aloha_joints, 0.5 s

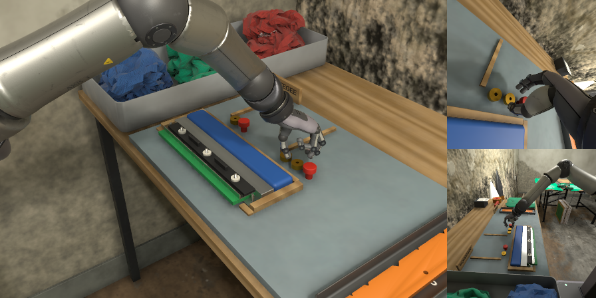R joints 123 23 20 88 -98 -34 94, 610 -213 57, 0 1 -100, 91 -42 -1, 31, tips 13 19 104, 20 62 105, 5 63 105, -9 34 55. Torso joints 747. Base. Camera 85 -756 582, 44 69 -57, 83 -55 -3
[2.150, 0.408, 0.358, 1.531, -1.718, -0.587, 1.638, 0.38, 0.013, 0.019, 0.104, 0.020, 0.062, 0.105, 0.005, 0.063, 0.105, -0.009, 0.034, 0.055, 0.747, 0.000, 0.000, 0.000]

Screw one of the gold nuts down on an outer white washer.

[2.123, 0.396, 0.350, 1.521, -1.751, -0.575, 1.678, 0.43, 0.013, 0.016, 0.104, 0.020, 0.063, 0.105, 0.005, 0.063, 0.105, -0.009, 0.034, 0.055, 0.747, 0.000, 0.000, 0.000]
